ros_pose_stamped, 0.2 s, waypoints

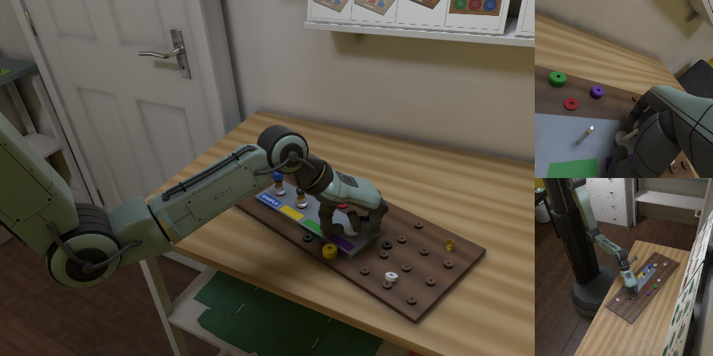R 637 -111 834, 0 0 -100, 89 -45 0, 20, tips 22 29 129, 22 84 131, 8 52 89, -13 49 79. Base. Camera 142 -632 1473, 43 70 -57, 80 -58 -12
pose: {position: {x: 0.6368, y: -0.1111, z: 0.8341}, orientation: {x: 0.851, y: 0.525, z: 0.000, w: 0.001}}
gripper: {position: 0.0205}
thumb: {thumb_x: 0.0224, thumb_y: 0.0286, thumb_z: 0.1289}
index: {index_x: 0.0224, index_y: 0.0841, index_z: 0.1309}
middle: {middle_x: 0.0083, middle_y: 0.0523, middle_z: 0.0890}
ring: {ring_x: -0.0132, ring_y: 0.0486, ring_z: 0.0794}
base: {forward: 0.0000, left: 0.0000, turn_left: 0.000}

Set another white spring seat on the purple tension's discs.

pose: {position: {x: 0.6369, y: -0.1112, z: 0.8380}, orientation: {x: 0.851, y: 0.525, z: 0.000, w: 0.001}}
gripper: {position: 0.0207}
thumb: {thumb_x: 0.0226, thumb_y: 0.0282, thumb_z: 0.1283}
index: {index_x: 0.0226, index_y: 0.0834, index_z: 0.1308}
middle: {middle_x: 0.0083, middle_y: 0.0524, middle_z: 0.0888}
ring: {ring_x: -0.0132, ring_y: 0.0487, ring_z: 0.0798}
base: {forward: -0.0001, left: 0.0000, turn_left: 0.000}
